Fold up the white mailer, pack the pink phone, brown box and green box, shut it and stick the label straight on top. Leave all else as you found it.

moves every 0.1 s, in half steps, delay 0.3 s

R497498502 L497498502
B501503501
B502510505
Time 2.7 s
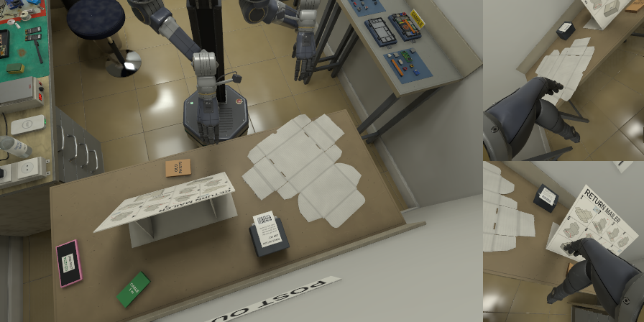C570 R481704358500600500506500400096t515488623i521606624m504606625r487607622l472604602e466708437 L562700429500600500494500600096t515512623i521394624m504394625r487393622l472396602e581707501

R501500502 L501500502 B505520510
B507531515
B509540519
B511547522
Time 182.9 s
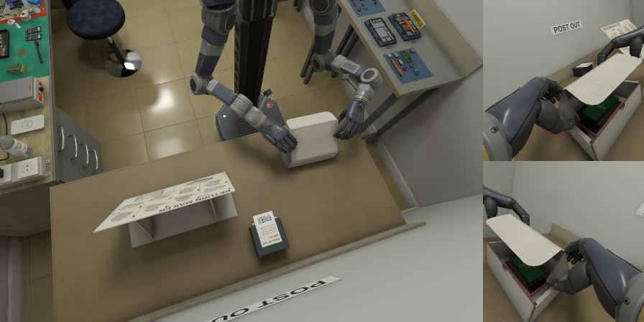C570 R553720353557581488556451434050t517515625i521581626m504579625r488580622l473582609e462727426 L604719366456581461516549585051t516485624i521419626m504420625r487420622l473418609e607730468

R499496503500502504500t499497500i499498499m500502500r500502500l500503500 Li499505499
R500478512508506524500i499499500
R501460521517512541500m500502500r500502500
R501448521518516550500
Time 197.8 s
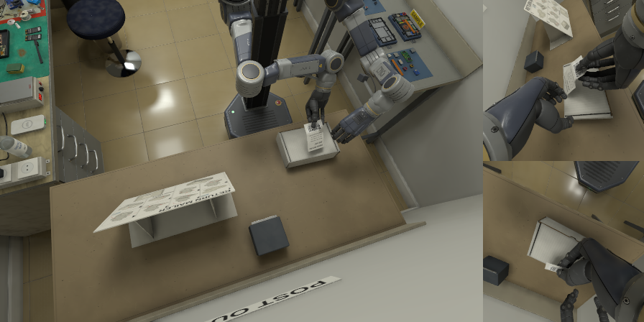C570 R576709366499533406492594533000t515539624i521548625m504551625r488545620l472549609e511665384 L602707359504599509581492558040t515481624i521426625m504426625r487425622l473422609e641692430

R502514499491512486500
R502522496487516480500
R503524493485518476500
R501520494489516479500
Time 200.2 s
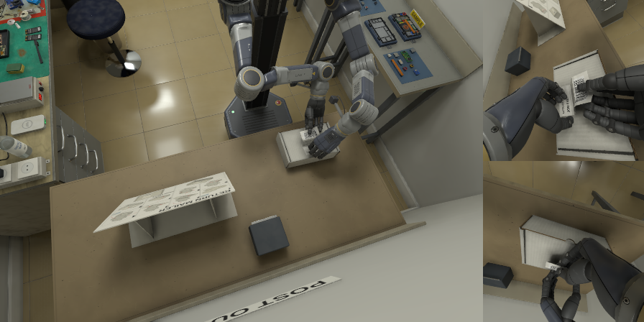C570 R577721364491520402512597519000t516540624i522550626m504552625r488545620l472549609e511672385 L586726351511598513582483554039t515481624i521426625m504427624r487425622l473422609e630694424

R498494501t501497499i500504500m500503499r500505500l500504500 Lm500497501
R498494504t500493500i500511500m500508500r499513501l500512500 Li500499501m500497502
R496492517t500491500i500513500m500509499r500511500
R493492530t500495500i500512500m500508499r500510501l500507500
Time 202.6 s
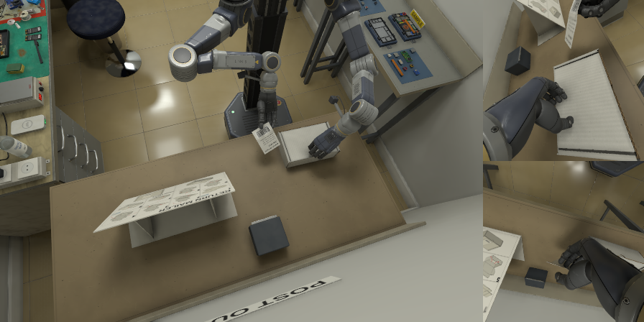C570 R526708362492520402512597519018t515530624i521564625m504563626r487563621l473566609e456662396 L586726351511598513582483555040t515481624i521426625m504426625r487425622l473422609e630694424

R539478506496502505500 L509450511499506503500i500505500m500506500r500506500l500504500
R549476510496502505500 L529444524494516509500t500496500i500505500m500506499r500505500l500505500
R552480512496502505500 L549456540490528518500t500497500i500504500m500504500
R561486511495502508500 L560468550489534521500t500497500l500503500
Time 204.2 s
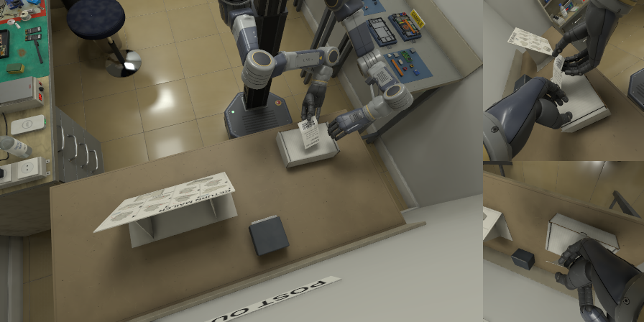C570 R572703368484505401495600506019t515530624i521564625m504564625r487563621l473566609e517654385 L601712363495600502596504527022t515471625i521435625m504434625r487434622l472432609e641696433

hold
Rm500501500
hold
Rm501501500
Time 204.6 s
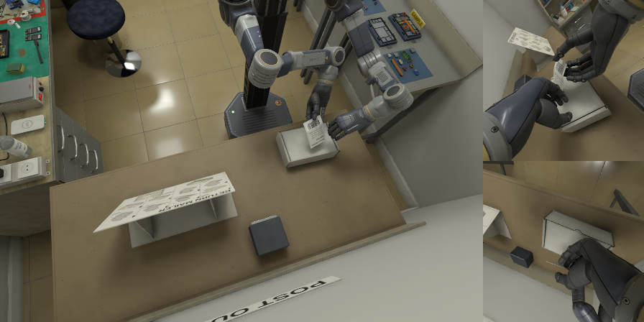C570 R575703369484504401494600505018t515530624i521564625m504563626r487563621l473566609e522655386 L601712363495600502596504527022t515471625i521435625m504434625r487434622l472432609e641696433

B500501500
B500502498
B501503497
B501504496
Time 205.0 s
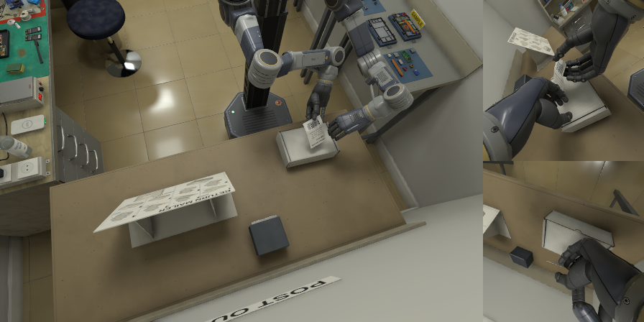C570 R575703369484504401494600505019t515530624i521564625m504564626r487563621l473566609e522655386 L601712363495600502596504527022t515471625i521435625m504434625r487434622l472432609e641696433

Rm500499499 B501505495
Rm499499499 B501506493
B501507493
B501508492
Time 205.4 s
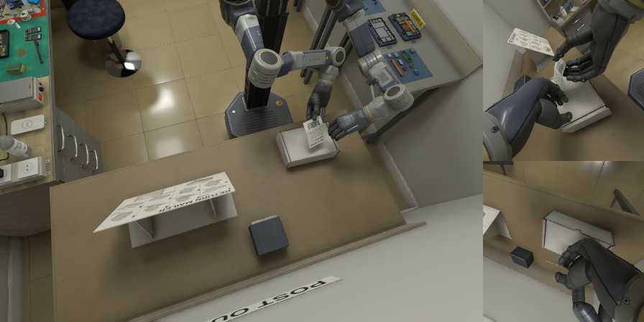C570 R575703368483504401494600505019t515530624i521564625m505564626r487563621l473566609e523655386 L601712362495600502596504526022t515471625i521435625m504434625r487434622l472432609e641696432

B501509491
Rm500501501 B502509490
B502509490
B502510490
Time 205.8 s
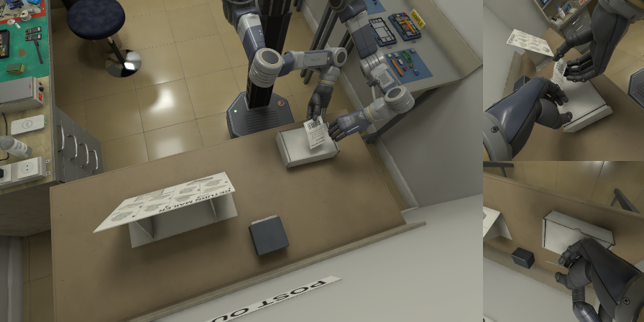C570 R575703368481504402495600505018t515530624i521564625m504563625r487563621l473566609e523655387 L601712361495600502597504524022t515471625i521435625m504434625r487434622l472432609e643696430

B501510490
B502510489
B502510489
B502511490
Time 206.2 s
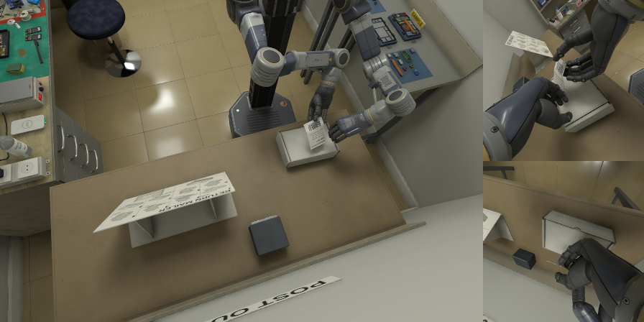C570 R576703367478504403495600506019t515530624i521564625m504564626r487563621l473566609e524655388 L602712360495600502598504521022t515471625i521435625m504434625r487434622l472432609e645696427

Rm501499500 L498500501 B501510490
B501509490
B502509491
Rm500500499 B502508492
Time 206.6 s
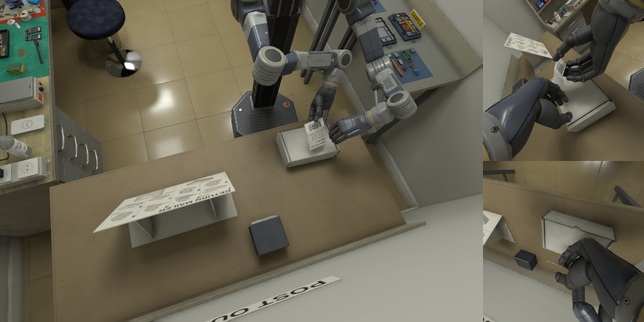C570 R577703367475504403495600506019t515530624i521564625m504564626r487563621l473566609e526655389 L602712358495600502598504518022t515471625i521435625m504434625r487434622l472432609e648696424

B501507492
B501507493
B501506494
R499498503 B501505495
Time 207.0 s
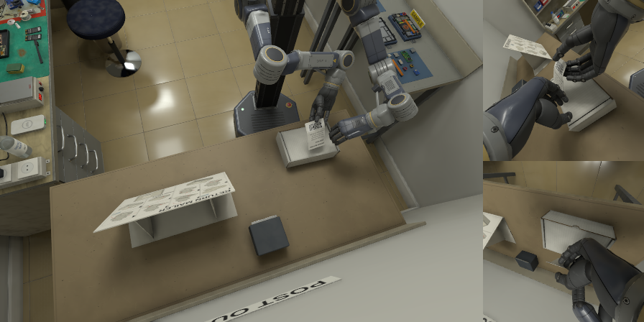C570 R577703366472504404495600506018t515530624i521564625m505563625r487563621l473566609e527655390 L602712357495600502599504515022t515471625i521435625m504434625r487434622l472432609e650696422

B500503496
Rm499500501 B500502498
hold
B500501499
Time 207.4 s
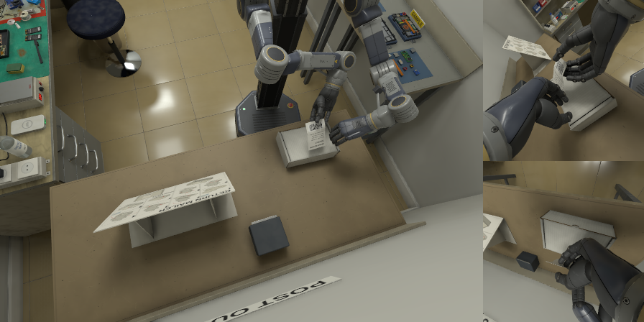C570 R578703366471504405495600506018t515530624i521564625m504564625r487563621l473566609e528655391 L602712356495600502599504513022t515471625i521435625m504434625r487434622l472432609e651696420

B501502498
B501503497
B501504496
Rm500501500 B501506494
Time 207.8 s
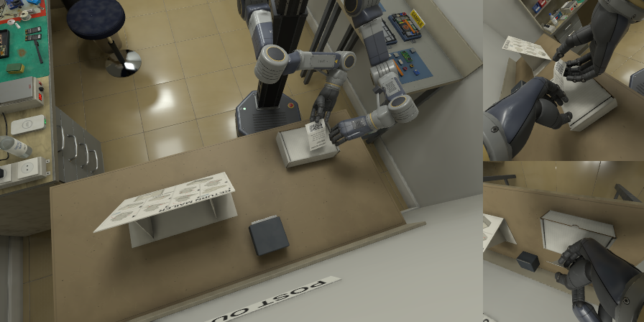C570 R577703366470504405495600506019t515530624i521564625m503564626r487563621l473566609e528655391 L602712356496600502599504513022t515471625i521435625m504434625r487434622l472432609e652696420

B501507493
Rm501500500 B501508492
B501509491
B502509490
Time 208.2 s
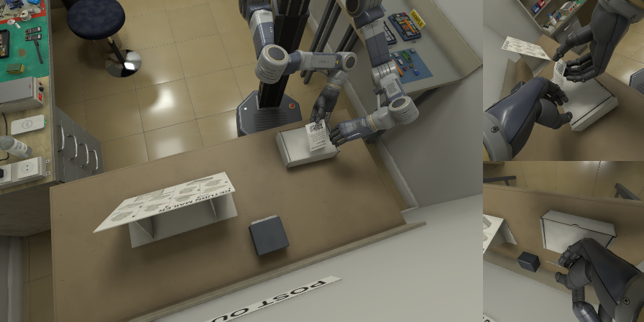C570 R578703365469504405495600506019t515530624i521564625m503564626r487563621l473566609e528655391 L602712355496600502599504511022t515471625i521435625m504434625r487434622l472432609e653696418

Rm500500499 B502510490
B502510490
B501510490
B501509490
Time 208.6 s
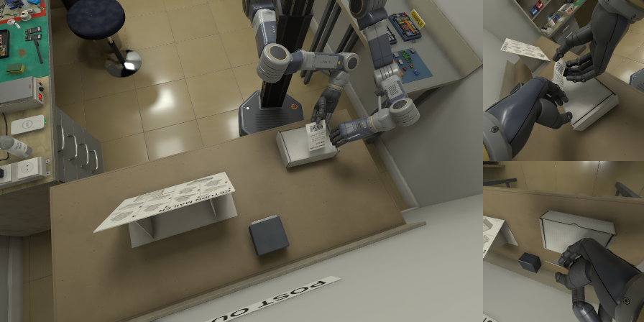C570 R578703365466504406495600506019t515530624i521564625m504564626r487563621l473566609e529655392 L602712354496600503600504508022t515471625i521435625m504434625r487434622l472432609e654696416

B502509490
B502509491
Rm500500501 B501508492
B501506493
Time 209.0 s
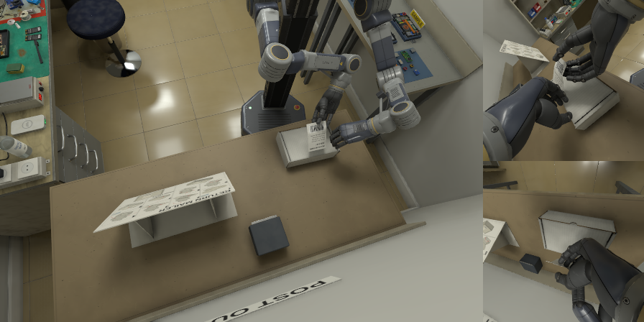C570 R579703364463504407496600506019t515530624i521564625m504564625r487563621l473566609e531655393 L603712353496600503600504505022t515471625i521435625m504434625r487434622l472432609e656696413

B501505494
B501504496
Rm499500500 B500503498
hold
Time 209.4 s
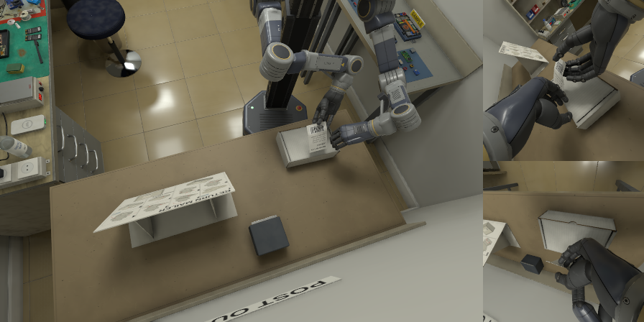C570 R579703364461504408496600506019t515530624i521564625m504564626r487563621l473566609e532655394 L603712352496600503600504503022t515471625i521435625m504434625r487434622l472432609e658696410

hold
hold
hold
hold
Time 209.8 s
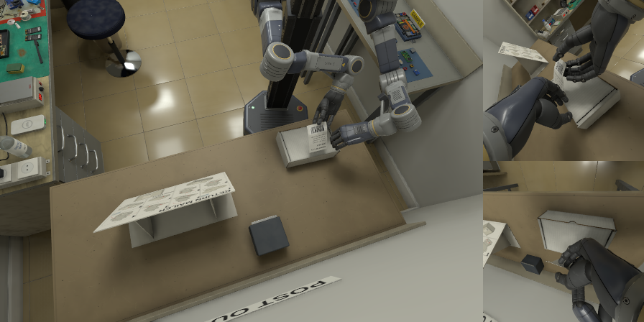C570 R579703364460504408496600506019t515530624i521564625m503564626r487563621l473566609e532655394 L603712352496600503600504502022t515471625i521435625m504434625r487434622l472432609e659696410

Rm501500499
hold
hold
hold
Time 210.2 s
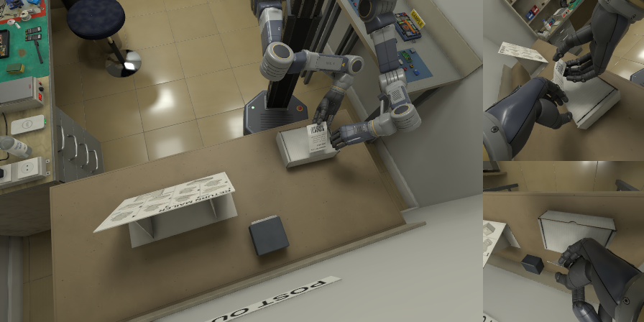C570 R579703364460504408496600506019t515530624i521564625m503564626r487563621l473566609e532655394 L603712352496600503600504502022t515471625i521435625m504434625r487434622l472432609e659696410

R497516499 L495508503
R495532496500498500500m500499501 L492518505
R495536496 L492524505
R496532498503498501500 L492524505
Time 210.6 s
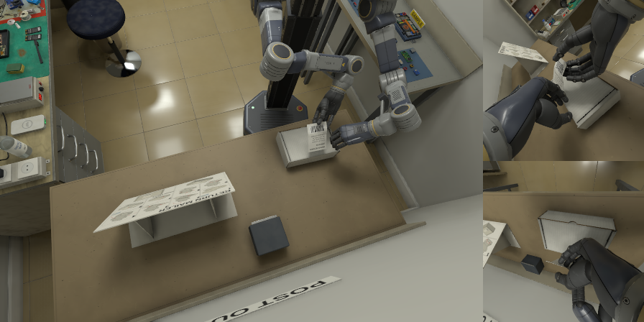C570 R579703363461504408496600506019t515530624i521564625m504564625r487563621l473566609e532655394 L603712352496600503600504503022t515471625i521435625m504434625r487434622l472432609e659696410

R498524504511498503500 L493520507
R496518509517500504500 L494514506
R497516511518500503500m500501500
R496514512519500504500
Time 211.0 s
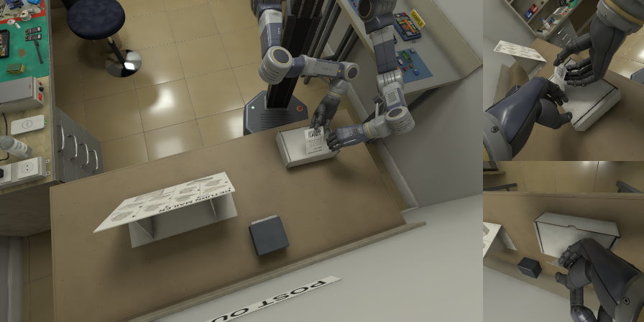C570 R579711362462506408495600508018t515530624i521564625m504563626r487563621l473566609e532659394 L601718352496600503600504502022t515471625i521435625m504434625r487434622l472432609e658699411

R496514509518500505500
R498514508517500504500
R499516510518500503500m499500499 L499500503
R496516509517500504500
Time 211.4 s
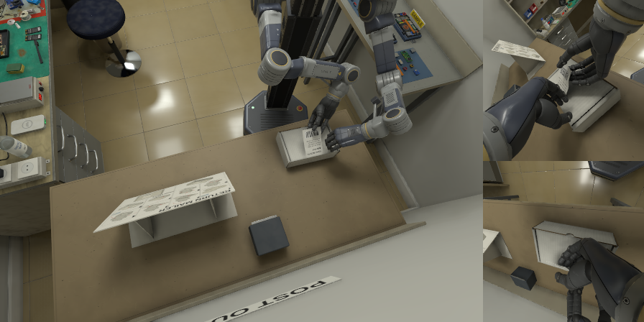C570 R578715365461518410491597524019t515530624i521564625m504564626r487563621l473566609e532661394 L601719353496600503600504502022t515471625i521435625m504434625r487434622l472432609e658700412

R497508507509500504500
R498502504503500501500
hold
R498498501m501500501
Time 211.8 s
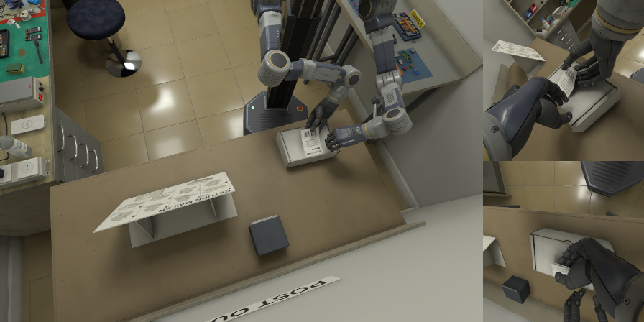C570 R578719366461527412488593534019t515530624i521564625m503564625r487563621l473566609e532663394 L601719353496600503600504502022t515471625i521435625m504434625r487434622l472432609e658700412

hold
hold
L497498502
R497498499
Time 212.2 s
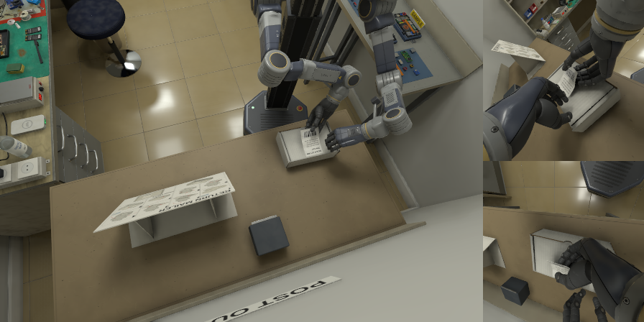C570 R578719366461528412489593534019t515530624i521564625m504564625r487563621l473566609e531663394 L601719353496600503600504502022t515471625i521435625m504434625r487434622l472432609e658700412

hold
hold
hold
R499500506 L468500494
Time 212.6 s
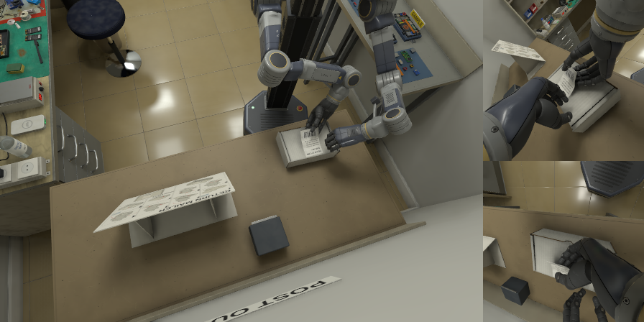C570 R578719366461527412489593534019t515530624i521564625m504564626r487563621l473566609e531663394 L601719353496600503600504502022t515471625i521435625m504434625r487434622l472432609e657700412

Rm500500499 L435502487
R496500505 L420504486
R496498505 L426506488
Rm499500500 L441514490
L461524494
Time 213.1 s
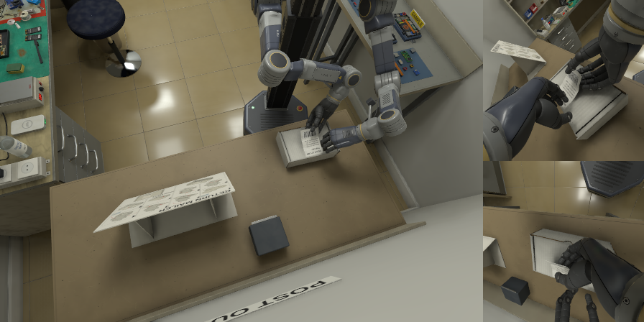C570 R578719366461527412489593534019t515530624i521564625m504564625r487563621l473566609e531663394 L594720351496600503600504502022t515472625i521435625m504434625r487434622l472432609e654699409

L481530500
Rm500500501 L495528503
L499520503
L501514502
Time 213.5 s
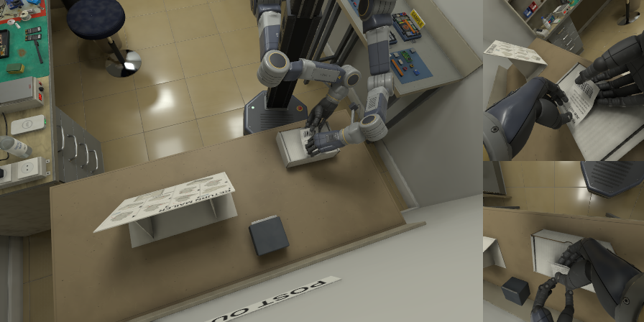C570 R577719366461527412489593534019t515530624i521564625m504564625r487563621l473566609e531663394 L581723348496600503600504502022t515472625i521435625m504434625r487434622l472432609e646698406

L499514503t499500500
Rm501500499 Lt499501500
Rm501499499 L498512501500502500500
R498500501
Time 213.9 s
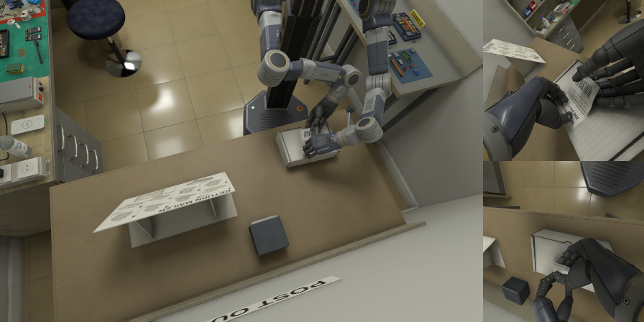C570 R578719367461527412489593534019t515530624i521564625m503564626r487563621l473566609e531663394 L581727348496600502600504502021t516471625i521435625m504434625r487434622l472432609e645699407

L499512503t498501500
hold
L499512503500500500500
Rm500499500 L499512503500500496500t497501500
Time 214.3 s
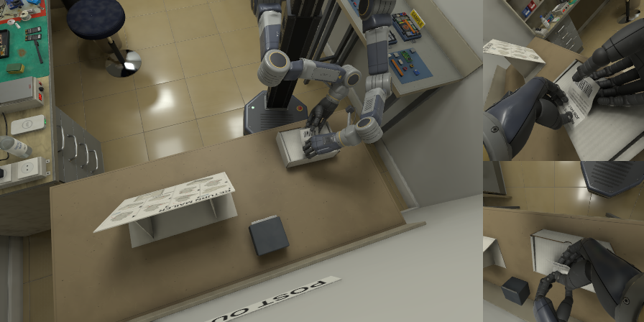C570 R578719367461527412489593534019t515530624i521564625m504565625r487563621l473566609e531663394 L581727348496600502600504502022t516471624i521435625m504434625r487434622l472432609e645699407

L497514502499500491500
L497514502499498491500e502494496
Re504492500 L499514503499498491500
L501514502498500494500t498500500
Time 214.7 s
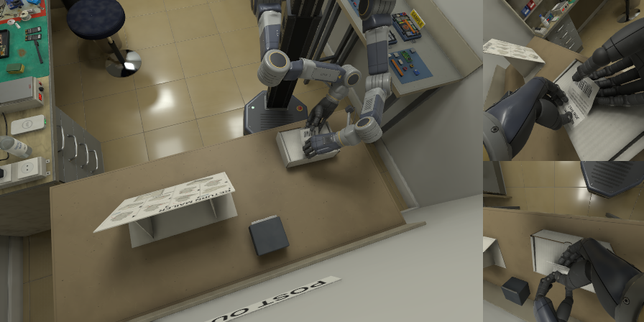C570 R577719367461527412489593534018t515530624i521564625m504564625r487563621l473566609e531663394 L580727348498600502600502502022t516471624i521435625m504435625r487434622l472432609e645699407

Lt501495499i500502499m500500501
Lt502491498i500503499m500501500
Lt502490498i500504499
Lt501494499
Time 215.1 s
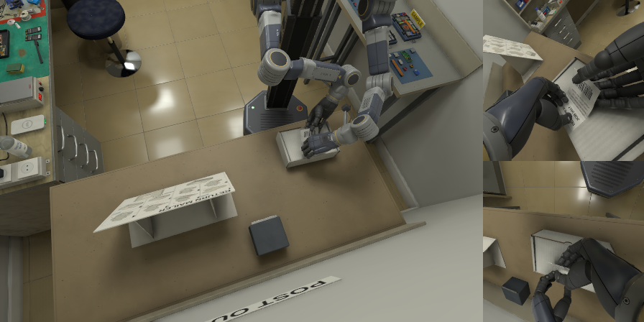C570 R577719367461527412489593534018t515530624i521564625m504563625r487563621l473566609e531662394 L580727348503600500600497503021t514473624i521436625m504437624r487434622l472432609e645697405

Lt500507502i500497502m500496502
R499500503 Li500496502m500495502
R497498511 Li500495502m500494502
R495498518 Lt499504501i500495502
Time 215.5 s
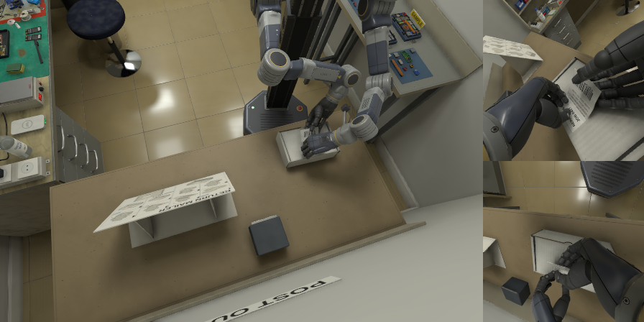C570 R577719367461527412489593534018t515530624i521564625m504563625r487563621l473566609e531662394 L579727348503600500600497502010t516463622i521438624m504439624r487434622l472432609e645698406

R492498524e500490500 Lm500495502
R489498528e502474499 Li500495501
R488496529e500478500
R487496532e498482501 Lt500500499m499496502e500500500
